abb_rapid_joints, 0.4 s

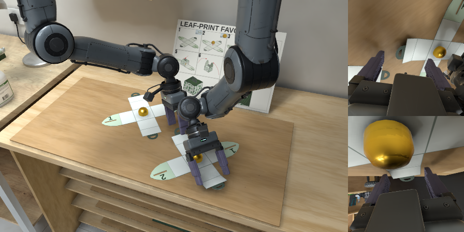R joints -8 6 -34 54 -82 -97 74, 24 -206 33, -52 -52 -68, 71 -71 0, 80. L joints -12 -2 -32 77 -32 -69 16, 176 -45 57, -24 -24 -94, -66 -67 34, 94. Torso joints 764. Base. Camera -541 -305 724, 72 27 -63, 34 -94 -2
T_ROB_R: MoveAbsJ [-7.5,5.9,-33.7,54.0,-82.4,-97.3,74.4], vmax, fine, tool0;
T_ROB_R: g_MoveTo 79.9;
T_ROB_L: MoveAbsJ [-12.5,-1.9,-31.7,76.7,-32.2,-68.7,16.4], vmax, fine, tool0;
T_ROB_L: g_MoveTo 94.0;
Set_torso [763.9];
Set_base [0.0,0.0,0.0];

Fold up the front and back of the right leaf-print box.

T_ROB_R: MoveAbsJ [-17.6,19.1,-37.9,83.2,-78.4,-89.1,74.3], vmax, fine, tool0;
T_ROB_R: g_MoveTo 51.9;
T_ROB_L: MoveAbsJ [-12.5,-1.9,-31.6,76.9,-32.3,-69.0,16.5], vmax, fine, tool0;
Set_torso [762.8];
